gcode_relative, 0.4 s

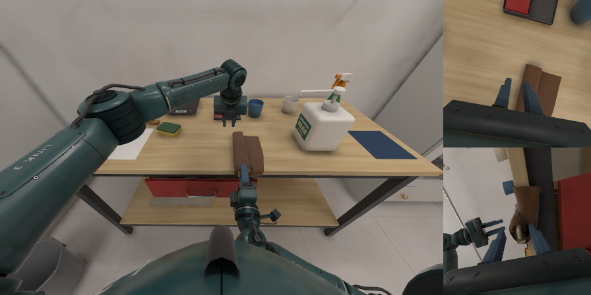R 428 -72 764, 100 -2 0, 0 0 -100, 46. L 614 -29 846, 31 1 -95, -1 -100 -1, 24. Base. Head 0 42. Camera 113 0 1168, 74 0 -67, 0 -100 0

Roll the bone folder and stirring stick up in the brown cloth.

T1 G91 G1 X-19.3 Y0.7 Z0.6 A-1.0 B0.1 C0.0 S46.3
